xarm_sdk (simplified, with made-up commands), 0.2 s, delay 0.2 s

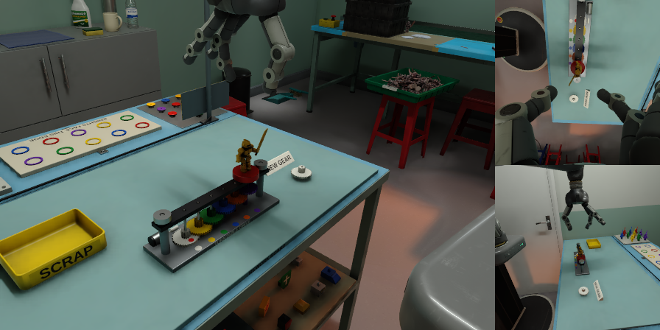R 562 45 296, 0 0 -100, 99 17 0, 70, tips 0 -48 176, 30 125 157, 0 45 178, -30 125 157. Base. Camera 34 471 493, 68 -55 -49, -62 -79 3
arm.set_servo_cartesian([562.3, 45.4, 296.1, 179.8, -0.1, 99.9])
arm.set_gripper_position(391)
arm.move_thumb(0.0, -47.9, 175.9)
arm.move_index(30.3, 124.6, 156.8)
arm.move_middle(0.0, 45.5, 177.7)
arm.move_ring(-30.3, 124.6, 156.8)
base.move(0.0, 0.0, 0.0)

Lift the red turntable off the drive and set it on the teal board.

arm.set_servo_cartesian([563.5, 46.2, 240.3, 179.4, 0.1, 99.9])
arm.set_gripper_position(392)
arm.move_thumb(0.0, -47.7, 175.8)
arm.move_index(30.3, 124.5, 157.2)
arm.move_middle(0.0, 45.8, 177.7)
arm.move_ring(-30.3, 124.5, 157.2)
base.move(-0.2, 0.0, 0.0)
